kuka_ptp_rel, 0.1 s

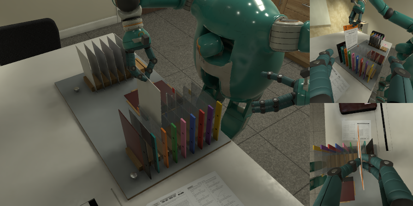R joints 109 36 -58 71 102 -84 71, 544 51 400, 11 44 -89, 98 -17 3, 0, tips 0 -7 144, 12 6 146, -12 6 146. L joints 113 136 -108 120 -7 60 -172, 328 334 403, 40 -87 -27, -89 -44 9, 126, tips 0 75 145, 12 -74 147, -12 -74 147. Torso joints 468. Base. Camera 992 633 947, -48 -57 -67, -76 65 0

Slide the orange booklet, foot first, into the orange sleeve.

R: PTP_REL {A1 -1.73, A2 0.55, A3 0.36, A4 1.24, A5 -0.12, A6 1.08, A7 -0.54}
